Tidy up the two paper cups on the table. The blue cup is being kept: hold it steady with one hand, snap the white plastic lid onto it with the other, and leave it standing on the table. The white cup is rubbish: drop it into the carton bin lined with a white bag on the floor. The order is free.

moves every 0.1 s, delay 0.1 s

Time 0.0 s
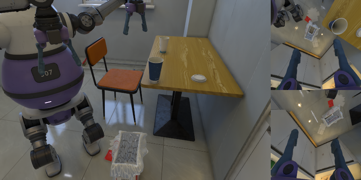C534 R439561371500600500583500556100e363516346 L501552456500600500583500556100e488514534

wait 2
L502501502500499500500
L506502504500497500500
L510503506499495499500
L513505509499494499500
L515506512499492499500
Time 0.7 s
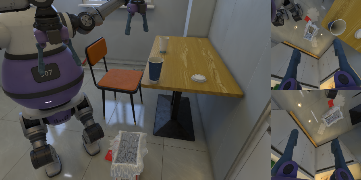C534 R439561371500600500583500556100e363516346 L503553458501600499580500559100e488516535

L518508514499491499500
L519510515499490499500e496512510
L520513516499490500500e498517510
L520516517499490500500e498518509
L519517517500490500500e499519508
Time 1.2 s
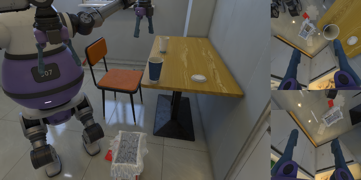C534 R439561371500600500583500556100e363516346 L513558466501600497569501572100e486523541

L518518516501490500500e500519507
L517520514501490500500e501519505
L516521512501491500500e501519504
L514520511501493501500e501518503
L512519509501494501500e502516501
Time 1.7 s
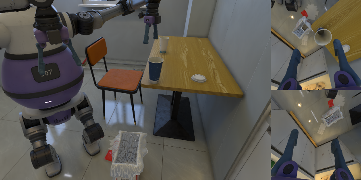C534 R439561371500600500583500556100e363516346 L523569474501600497554502584100e486533544

L510518507501494500500e503515499
L508516505502495500500e503513499
L506513504502497500500e502511500
L505510503501498500500e502508499
L504507501500498500500e502505498
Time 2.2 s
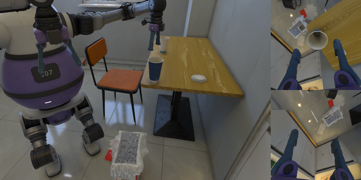C534 R439561371500600500583500556100e363516346 L528578478500600500546500589100e487541544

L502505500e501503499
hold
hold
hold
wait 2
R501502503501500499500
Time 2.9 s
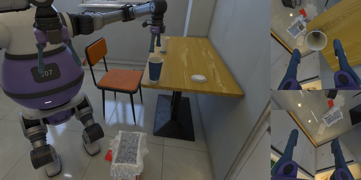C534 R439561371500600500583500556100e363516346 L529581478500600500544500590100e487543544

R504505507504500498500
R507509512507500496500e499505497
R509511518510500494500e498506496
R511513524514501493500e497510494
R513514529517502492500e497513493
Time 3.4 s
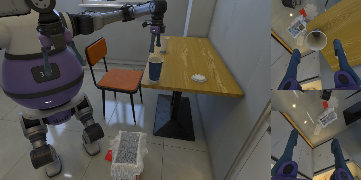C534 R442564377506599510583490555100e363519345 L529580478500600499544500590100e487542544

R514512534520503491500e497514493
R514510538522505490500e496518492
R515506540525507490500e495521491
R516501540527508490500e495523491
R515497538529511491500e493522491
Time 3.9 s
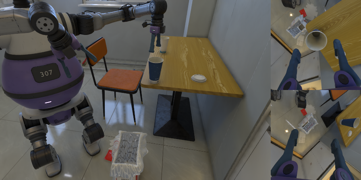C534 R449570396524586545582457538100e362527341 L529580478500600500544500590100e487543544

R515493535531513492500e493523492
R515489529531515493500e492526492
R515486522531517494500e492526493
R515484515532518496500e492526494
R514486506531519498500e490527494
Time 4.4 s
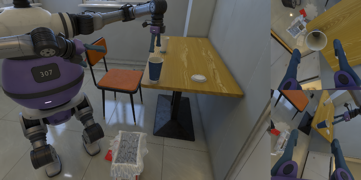C534 R458566414550546574577438486100e358540338 L529581478500600500544500590100e487543544

R513489498529520500500e490526495
R511494492527520501500e490525496
R509498487525520503500
R508501484523519504500
R506504482520518504500
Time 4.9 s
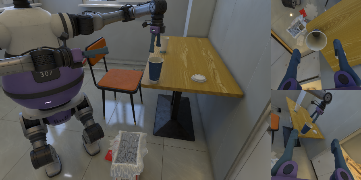C534 R465561412577508563561462430100e354552335 L529581478500600500544500590100e487543544

R503508482517516505500
R501510483515514505500
R501510485512512504500e495515501
R500509488509510504500e496511501
R499507492506507503500
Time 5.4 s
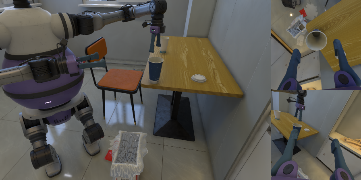C534 R466565403592499539539493408100e350561335 L529580478500600499544500590100e487543544

R499504496503504502500 L500500501
R500502498
hold
hold
hold
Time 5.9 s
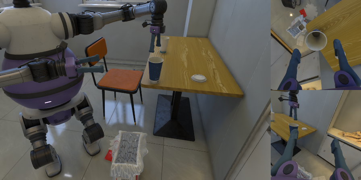C534 R466568400595500532532500405100e349563335 L529580478500600500544500590100e487542544

R501510500 L502508499
R502522501 L503517498
R503532501 L504522497
R503538501 L504523498
R503545501 L503522498
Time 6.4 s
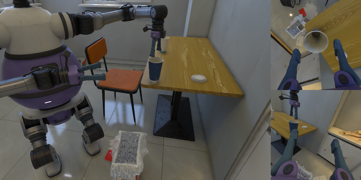C534 R467578400595500533533500405100e349571337 L531588477500600500544500590100e487542544

R504550501 L502519498
R504552501 L501517499
R505551502 L500515500
R507550503 L499513500
R510547504 L500511500
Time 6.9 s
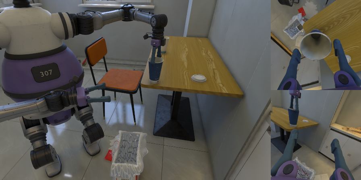C534 R470606401594500533533500406100e344599351 L531598477500600500544500590100e487541544

R515538505 L500509500
R518529506 L500507500500500500488
R519518507 L500504500
R517509506
R510502503
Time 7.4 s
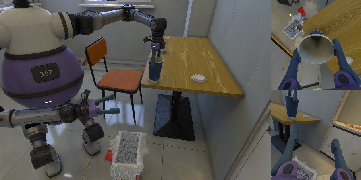C534 R479622405594500533533500406100e346616374 L531602477500600500544500590092e488541544

R503500501
L500500500500500500497
hold
R500500499
L500499500
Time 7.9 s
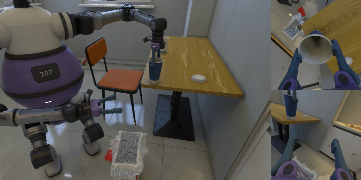C534 R480623405595500533533500405100e349616376 L531602477500600500544500590088e488541544

L499490499e501504499
L497481495
L491481483
L484486470
L479491461
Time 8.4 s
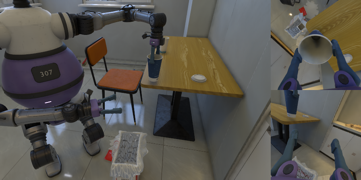C534 R480623405595500533533500405100e349616376 L528595471500600500544500590087e489542543

L476495455
L475497453
L475497453
L475497454
L475497454500500500500
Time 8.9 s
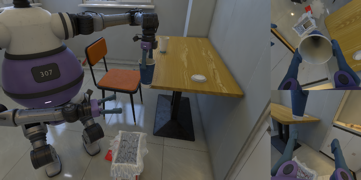C534 R480623405595500532532500405100e349616376 L515592446500600500544500590087e501546527

L475496454
L476496455e517502454
L478497459
L480497464
L483498470
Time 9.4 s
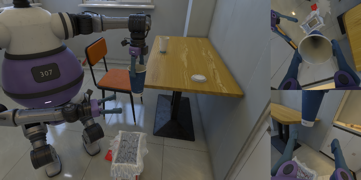C534 R480623405595500533533500405100e349616376 L502590422500600500544500590087e511549502

L487498475
L490499480
L492499486
L496500492
L498500497
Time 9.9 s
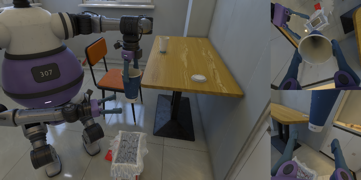C534 R480623405595500533533500405100e349616376 L496589411500600500544500590087e513550488

L499500499
hold
hold
hold
Re501498497
Re502496494
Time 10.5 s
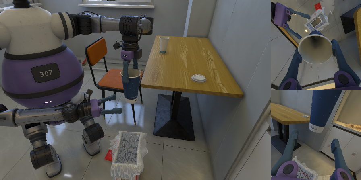C534 R480623405595500533533500405100e349616376 L495589410500600500544500590087e513550487

Re502495492
Re502495493
Re502496494
Re502496494
Re502496494
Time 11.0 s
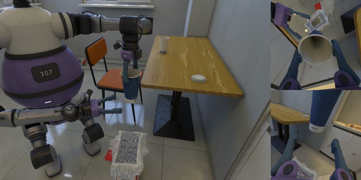C534 R480623405595500532532500405100e350614372 L495589410500600500544500590087e513550487

Re502497495
Re502497495
Re502496496
R505500500 L499500496
R514500499e514494501 L497500490
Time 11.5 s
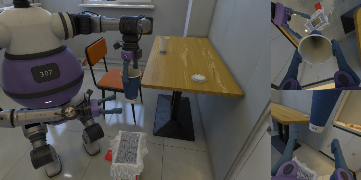C534 R480623405595500532532500405100e350612370 L495589410500600500544500590087e513550487

R521499499e521492503 L496500486
R523499498e523491505 L497500486
R522499498e522491506 L497500488
R520500499e520492506 L497500491
R517500499e517493505 L498500494
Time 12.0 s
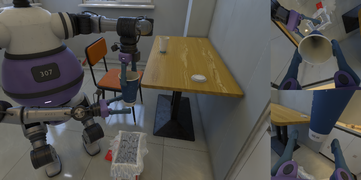C534 R492622404594500533533500406100e361608372 L493589403500600500544500590087e513550480

R513499499e513494505
R508499499e508496503
Re503499501
hold
hold
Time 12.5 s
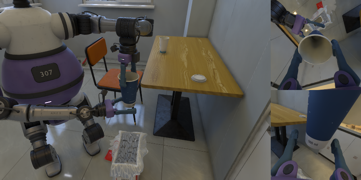C534 R497622404595500533533500405100e367605374 L493589402500600500544500590087e513550478

R500500500500500500460
R500500500500500500460
R500500500500500500460
R500500500500500500462
hold
hold
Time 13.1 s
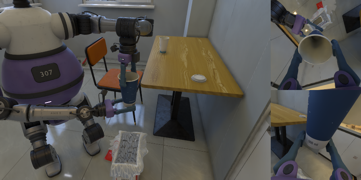C534 R497622404595500533533500405060e367605374 L493589402500600500544500590087e513550478

hold
hold
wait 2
R500500500500500500495
hold
hold
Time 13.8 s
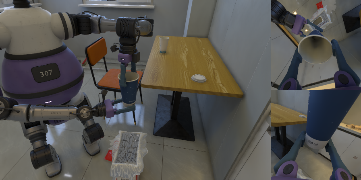C534 R497622404595500533533500405055e367605374 L493589402500600500544500590087e513550478

hold
hold
hold
R500500500500500500506
hold
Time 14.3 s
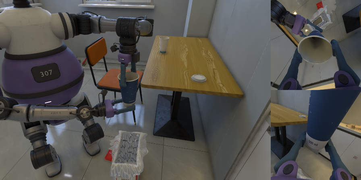C534 R497622404595500533533500405052e367605374 L493589402500600500544500590087e513550478

hold
hold
R500500500500500500540
R500500500500500500540
R500500500500500500528
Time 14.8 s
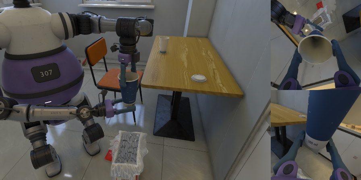C534 R497622404595500533533500405072e367605374 L493589402500600500544500590087e513550478

hold
R499499500501500499500 L499499499
R494495497502500495500 L494496496500501500500
R488491493503501491500 L488492493
R482487489504501487500 L482488490500502500500
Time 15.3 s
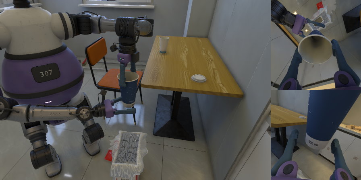C534 R496621403594497533533500405100e366607375 L492589401500600500545500590087e513550477

R478484487504501484500 L478486488500503500500
R476483486505501483500e481514506 L476486486500503500500
R475482486505501482500e484511506 L476486486500503500500e496486478
R475482486505501482500 L476486486500503500500e495481479
R475482486505501482500 L476486487500503500500e494484479
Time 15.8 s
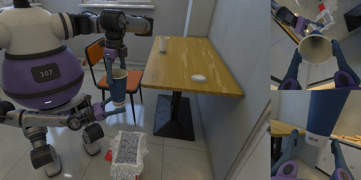C534 R484613396590467529531499405100e355615378 L480581395500600500549500587087e511546466

R475482485505501482500 L476487486500503501500e493482480
R475483486506500482500 L476487486500503501500e492480481
R475482487506500482500 L475486487500503500500
R475482487505501482500 L475487487500503500500
R475482486505501482500e502500502 L476487486500503500500e489488479
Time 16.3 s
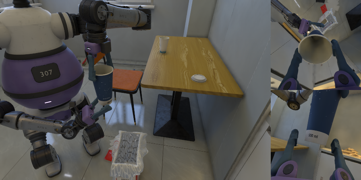C534 R469603388574437523529499404100e351618382 L467574387500600500554500584087e507536454

R474483486505501482500e503499500 L477487486500503500500e487480482
R474483485505501482500e504498499 L476488486499503500500e487482482
R474483486506500482500e506499501 L476488487499503500500e486488481
R474482486506500482500e506498500 L476489487500504501500e485491480
R474483486505501482500e507497500 L476489487500504501500
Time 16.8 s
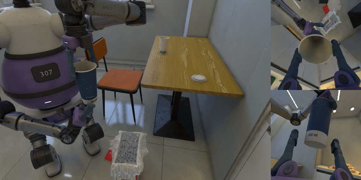C534 R455593380549414515527498404100e352618382 L453567379501600500559500581087e500528442

R474483486505501482500e508497501 L476489486500503500500
R474483486505501482500e507497499 L476489486500503500500
R475484486505501482500e507497498 L476490487500503500500
R476485486505500483500e507496497 L477490487499503500500
R479487488504500485500e505496497 L481492489499502500500
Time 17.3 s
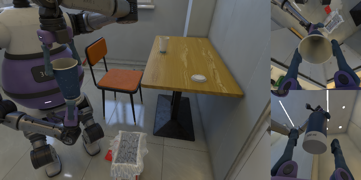C534 R440584372517402505524499403100e355617382 L440561372500600501564499577087e490524431

R483489491503501488500e504498499 L485495492500502500500
R491490496e501499500 L492501496
R498491499501500498500e499500500 L498506499
R500493500e499501501 L500508500
R501493500e499502503 L500507500
